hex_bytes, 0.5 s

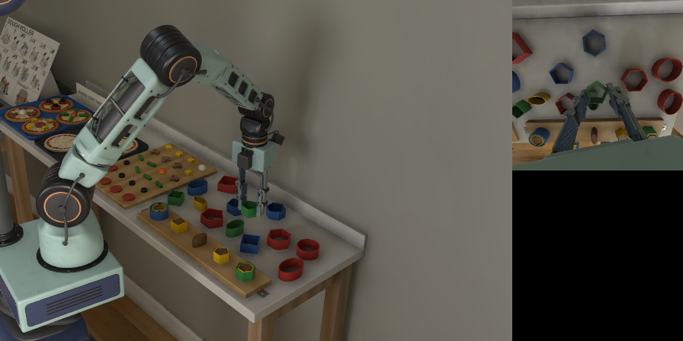R 28 892 1438, 0 100 1, 84 0 -55, 42. Base. Camera 968, 2 48 88, 100 -5 0

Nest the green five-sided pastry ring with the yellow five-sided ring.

27690A7537FB806752BBA800800800
